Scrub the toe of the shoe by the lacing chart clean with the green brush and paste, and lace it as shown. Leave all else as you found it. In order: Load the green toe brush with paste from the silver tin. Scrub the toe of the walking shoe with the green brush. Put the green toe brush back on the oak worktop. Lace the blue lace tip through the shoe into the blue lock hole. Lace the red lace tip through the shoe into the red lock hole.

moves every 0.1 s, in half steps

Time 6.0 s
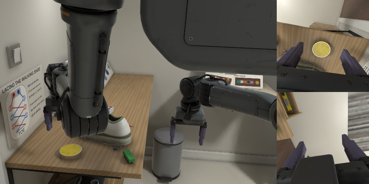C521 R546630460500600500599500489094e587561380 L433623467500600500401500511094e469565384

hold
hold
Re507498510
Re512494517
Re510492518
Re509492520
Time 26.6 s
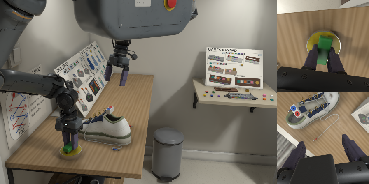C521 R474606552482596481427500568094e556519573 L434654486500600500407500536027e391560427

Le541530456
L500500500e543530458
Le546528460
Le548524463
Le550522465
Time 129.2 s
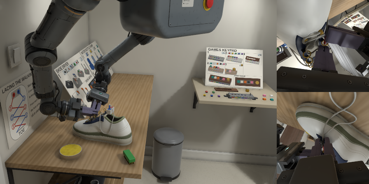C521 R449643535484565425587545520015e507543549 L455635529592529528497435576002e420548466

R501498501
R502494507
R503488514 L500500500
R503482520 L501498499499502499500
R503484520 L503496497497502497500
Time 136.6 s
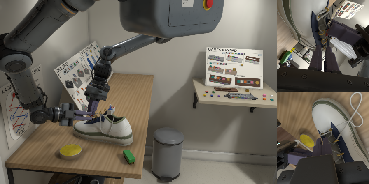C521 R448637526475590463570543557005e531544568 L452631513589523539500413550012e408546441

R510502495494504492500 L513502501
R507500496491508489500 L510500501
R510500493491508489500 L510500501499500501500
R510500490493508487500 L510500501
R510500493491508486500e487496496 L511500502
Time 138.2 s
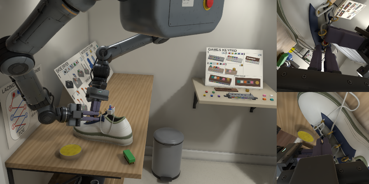C521 R452638523487587453584535542005e526545566 L459632515589523539501414551012e409548441

hold
L500500500500500500497
L500500500500500500497
R500500500500500500510
R500500500500500500508
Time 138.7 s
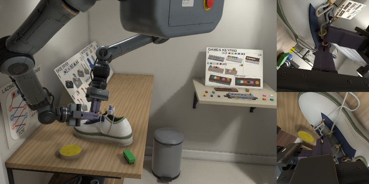C521 R452638523487587453584535542005e526545566 L458632515589523539501414551002e409548441

hold
hold
hold
hold
R500494503
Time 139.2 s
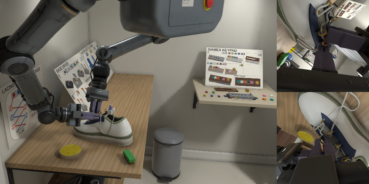C521 R452638523487587453584535542013e526545566 L458632515589523539501414551002e409548441

R502486507
R503480511 L500498500499502499500
R505478513 L503496497496502496500
R503484511 L504494496494502495500
R502492504 L504494493491504492500
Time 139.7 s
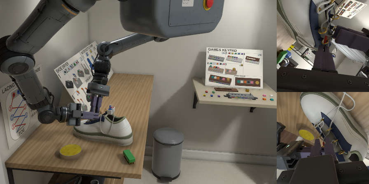C521 R453633525487587453584535542013e528543568 L459631514590522537499416554002e409548442

R499498499 L503492491488504489500
L505488491487506488500
L504486490487506488500
L503488491488506489500
L503492494494504492500
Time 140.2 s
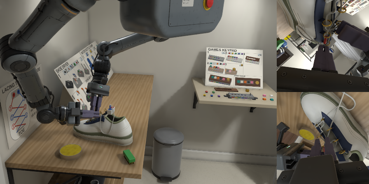C521 R453633525487587453584535542013e528543568 L460628512594515530493423563002e410547446

L501496499
L500500500499500499500
hold
L500500500
hold
R503498503499502501500 L500498497
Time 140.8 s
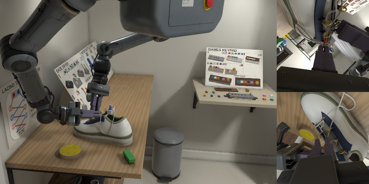C521 R453633525487587453584535542013e528543568 L460628511594515530492423563002e410547446

R504494507496504502500 L500496492
R506490511494504503500 L501494490
R506488514493504504500 L504492490
R509488517490506505500 L504492490
R510486515489506503500 L502492489
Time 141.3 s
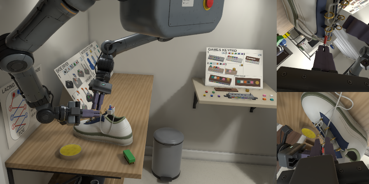C521 R454630529482584449584540536013e534543571 L461626509594515530492423564002e408546443

R510486515489506503500 L500486492
R510486518490508505500 L493476496
R509484520489508506500 L486466506497502506500
R509484520487506505500 L485460519495506514500
R509486520487506505500 L485458527494508521500
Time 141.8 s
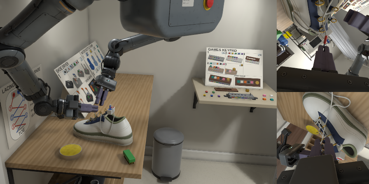C521 R457626533476578442584546527013e542543574 L459620509594518529495424565002e403541439

R510486518489508506500 L487460532491510524500
R512486517490508505500 L497474535489512526500
R509484517489506503500 L510496542489514523500
R506488514489506503500 L520514543489514520500
R506496508492506503500 L524524542489514517500
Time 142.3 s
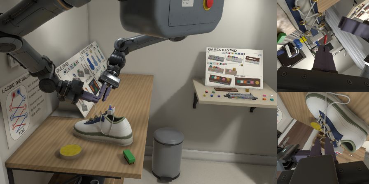C521 R459622538468570436584552515013e549543576 L459615520589543514521433571002e401533450

R503502500494504503500 L524528533491512516500
R496506493 L519522526493510513500
R494508492 L512514517496506507500
hold
L501502501499500501500
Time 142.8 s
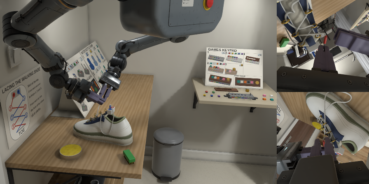C521 R459623537466568434583554513013e550544575 L463620526586551505532439573002e406532463

L500500500
hold
hold
hold
hold
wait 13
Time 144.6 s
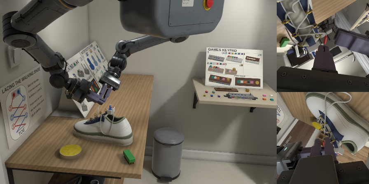C521 R459623537466568434583554513013e550544575 L463620526586551504532440573002e406532464

R497508492499498501500
R492514485497496503500
R490516482
R491516483
R495510490
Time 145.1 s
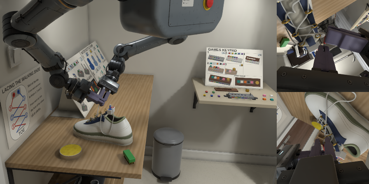C521 R457627533467566433582555514013e547546573 L463620526586551504533440573002e406532464

hold
hold
R499500501500500500487
R500500500
hold
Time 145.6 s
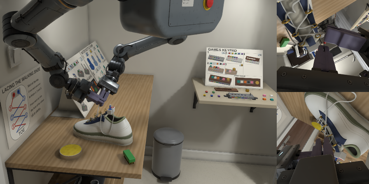C521 R457627533467566433582555513006e546546573 L463620526586551504532440573002e406532464

hold
L500500500500500500510
hold
hold
hold
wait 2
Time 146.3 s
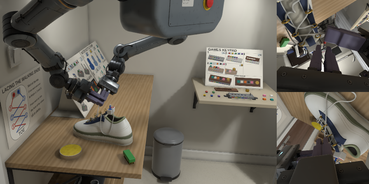C521 R457627533467566433582555513005e546546573 L463620526586551504532440573012e406532464

L497498500
L489494500
R500498500 L479490499
R500486503500500503500e509492511 L467488491
R502470504500500506500 L461490483
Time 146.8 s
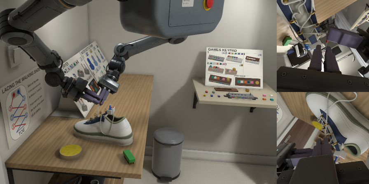C521 R457625534466566433582556514005e547546574 L458618525586552505532440573012e404530463

R503452503500498508500 L458496477
R504440496500496511500 L460502473501502499500
R505430486500496514500 L462504473
R506422473499496516500 L471504478
R507420463501494517500 L484502488
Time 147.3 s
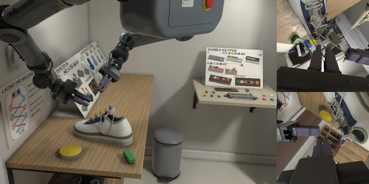C521 R459606530460562433574566517005e557543578 L448618518586551504533439572012e401528459

R507422457501494517500e534486510 L494500497
R509422462501496517500
R512420470499494518500
R518422495501494517500
R525430526500496514500
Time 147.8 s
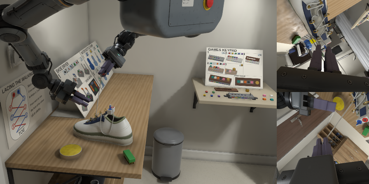C521 R462587523454556431562576521005e567538581 L448618518586551504533439572012e401527459

R529448554
R529464571499498504500
R528472578
R529476580500498503500
R529478580
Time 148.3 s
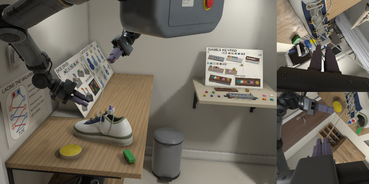C521 R471575544452554431558579522005e577529585 L448618518586551504533439572012e401527459

R529476580500500503500e523462513
R526478577500500503500
R526480571
R520484557
R515488545500500503500
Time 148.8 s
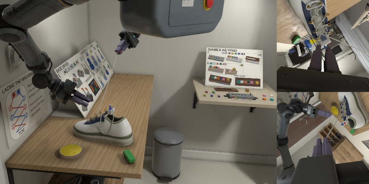C521 R477570562451553431556580522005e582521588 L448618518586551504533439572012e401527459

R508494524
hold
hold
hold
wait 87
R500502500
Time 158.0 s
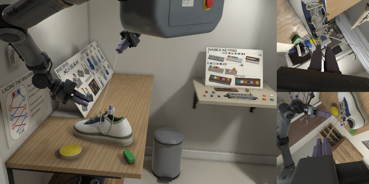C521 R478569565451553430555580522005e583520588 L448618518586551504533439572012e401527459

R497520500501500499500
R494542500503500497500
R490558499504502496500
R489572498505504494500
R486586498507504493500
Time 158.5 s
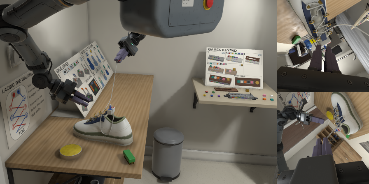C521 R476584565452557433559577523005e579524587 L448618518586551504533439572012e401527459

R484596499507504493500
R484602499507504493500e463530493
R484602499507504493500e462528491
R483602501508504491500
R483604498508504491500 L501500501
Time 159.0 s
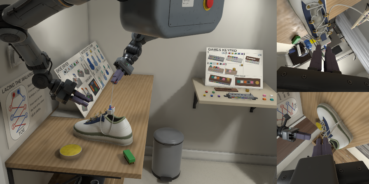C521 R472610564454563437564572526005e568533584 L448618518586551504533439572012e401528459

R480602489508504491500 L516508507
R479596475508504491500 L533516515
R473572450508506491500 L540520519
R471546426507506493500 L542520520
R469524419504502496500 L540520519
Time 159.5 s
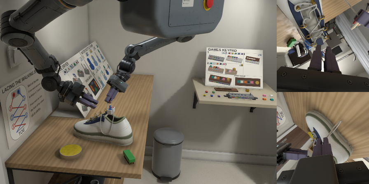C521 R464632551457571444571565528005e557544577 L457623523586551504533439572012e405532463

R471508423503502497500e488518483 L536518517
R474502434e490512488 L520510511
R480502448
R485506461
R491510475 L500500500
